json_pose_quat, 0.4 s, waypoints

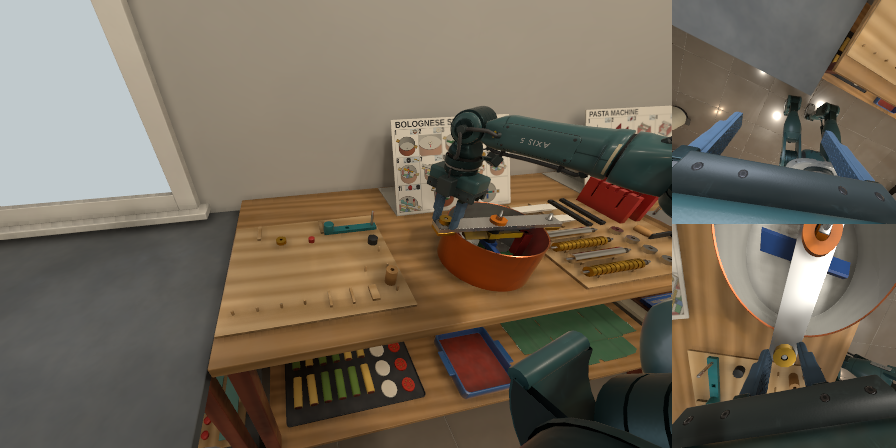R 452 -465 136, -1 0 -100, -99 -16 1, 36. L 291 248 310, 0 0 -100, 0 -100 0, 110. Base. Head -24 36. Camera 109 -35 478, 74 -33 -59, -41 -91 0
{"right": {"position": [0.452, -0.465, 0.136], "rotation": [0.002, 0.762, -0.648, -0.004], "gripper": 0.036}, "left": {"position": [0.291, 0.248, 0.310], "rotation": [0.000, 1.000, 0.000, 0.000], "gripper": 0.110}, "base": [0.000, 0.000, 0.000], "head": [-0.419, 0.630]}

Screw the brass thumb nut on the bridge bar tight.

{"right": {"rotation": [-0.001, 0.973, -0.231, -0.005]}, "head": [-0.421, 0.630]}
